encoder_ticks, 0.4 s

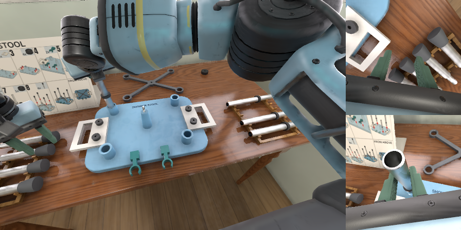R joints 146 -5 -107 68 70 -52 -114, 690 135 215, 71 27 -65, 37 -93 2, 24. L joints 130 56 -89 106 -86 93 -102, 518 298 110, -1 0 -100, -48 88 0, 45. Torso joints 251. Base. Camera 237 -19 450, 65 -16 -74, -24 -97 0
3705,1991,829,2826,2840,1452,751,24,3526,2691,1031,3253,1064,3108,890,45,251,0,0,2048

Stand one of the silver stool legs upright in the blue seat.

3695,1992,823,2831,2825,1457,765,0,3526,2691,1031,3253,1064,3108,890,45,251,0,0,2048
